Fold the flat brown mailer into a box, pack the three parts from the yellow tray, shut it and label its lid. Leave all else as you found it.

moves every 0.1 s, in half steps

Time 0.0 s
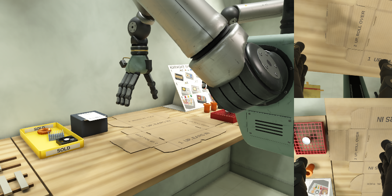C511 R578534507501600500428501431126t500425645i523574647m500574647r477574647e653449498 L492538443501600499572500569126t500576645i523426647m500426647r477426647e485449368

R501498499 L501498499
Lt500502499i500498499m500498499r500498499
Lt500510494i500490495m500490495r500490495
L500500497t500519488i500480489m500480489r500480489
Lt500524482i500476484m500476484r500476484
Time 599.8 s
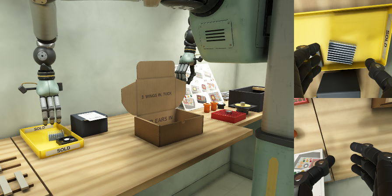C511 R548534544487599491421485440027t500476645i523521646m500521646r477522647e628440550 L404560460500600500440500580079t500549645i523452647m500452647r477452647e434456399

L510488502500416500500t500489500i500505500m500505500r500505500
L511490501501418499500t500498500i500503500m500502500r500502500
L511492501501416499500t500495500i500503500m500503500r500503500
L510494502500416500500t500487499i500508500m500508500r500508500
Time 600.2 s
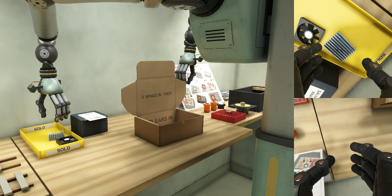C511 R548534544487599491421485440027t500476645i523521646m500521646r477522647e628440550 L406558460500600500405500530071t500543645i523456647m500455647r477455647e434458397

L510500502500416500500t500503500i500499500m500500499r500501500
L513504502500416500500t500505500i500498500m500498500r500499500e498512507
L513510502500416500500r500496500e503512506
L513512505500422500500e504514507
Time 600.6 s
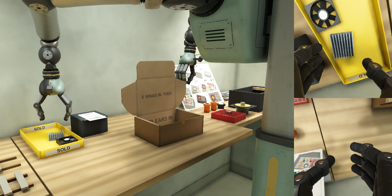C511 R548534544487599491421485440027t500476645i523521646m500521646r477522647e628440550 L409560461500600500405500469072t500545645i523455647m500455647r477456647e434461397

L510510502500450500500
hold
hold
hold
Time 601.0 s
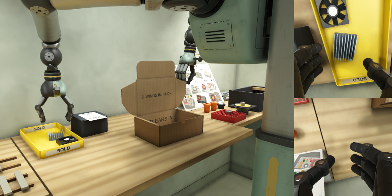C511 R548534544487599491421485440027t500476645i523521646m500521646r477522647e628440550 L409561461500600500410500455073t500546645i523455647m500455647r477455647e434462397

L497492497500534500500t500502500i500498500m500498500r500498500
L494486497500570500500t500504500i500496500m500496500r500496500
L494486497500584500500m500497500
L496490496500584500500
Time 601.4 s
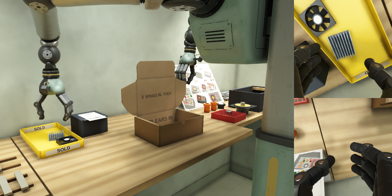C511 R548534544487599491421485440027t500476645i523521646m500521646r477522647e628440550 L408559461500600500400500495079t500549645i523452647m500452647r477452647e434460397

L493492495500586500500
L493494495500586500500e498482510
L493498495500584500500
L492502494500584503500
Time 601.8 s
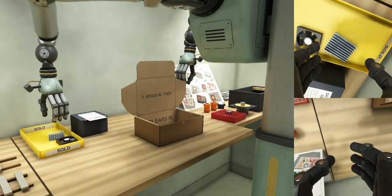C511 R548534544487599491421485440027t500476645i523521646m500521646r477522647e628440550 L406558460501600500421501562080t500550645i523452647m500452647r477452647e434457398

L490510492500584503500
L490512495500578500500
L494510497500550500500
hold
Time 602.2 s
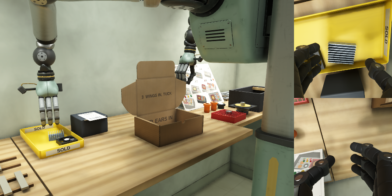C511 R548534544487599491421485440027t500476645i523521646m500521646r477522647e628440550 L404561459500600500457500590080t500550645i523452647m500452647r477452647e434456399

hold
hold
L507492499500466500500i500501500r500501500
L510486502500430500500
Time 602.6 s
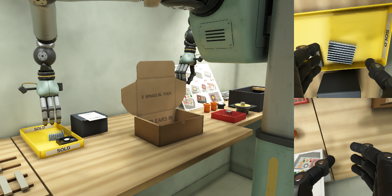C511 R548534544487599491421485440027t500476645i523521646m500521646r477522647e628440550 L405560459500600500442500581080t500550645i523452647m500452647r477452647e434456398

L510486502500418500500
L510488502500416500500e497504503
L513492502501416499500e499502501
L513496502501416499500
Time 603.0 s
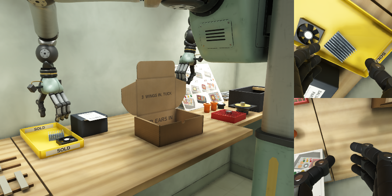C511 R548534544487599491421485440027t500476645i523521646m500521646r477522647e628440550 L407558460500600500405500532080t500550645i523452647m500452647r477452647e434457397

L513500502500416500500
L514504503500416500500
L514510503500418500500
L514514503500424500500
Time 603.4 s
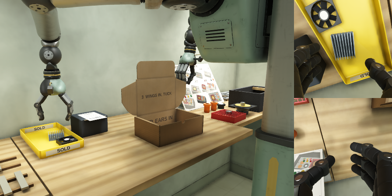C511 R548534544487599491421485440027t500476645i523521646m500521646r477522647e628440550 L409560461500600500404500471080t500550645i523452647m500452647r477452647e434461397

L510508502500450500500
hold
L501498499
hold
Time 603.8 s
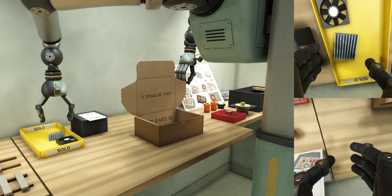C511 R548534544487599491421485440027t500476645i523521646m500521646r477522647e628440550 L410561461500600500410500457080t500550645i523452647m500452647r477452647e434463397

L501498499500506500500i500499500r500499500
L497498497500534500500
L496498496500566500500
L495498494500580500500e500486508
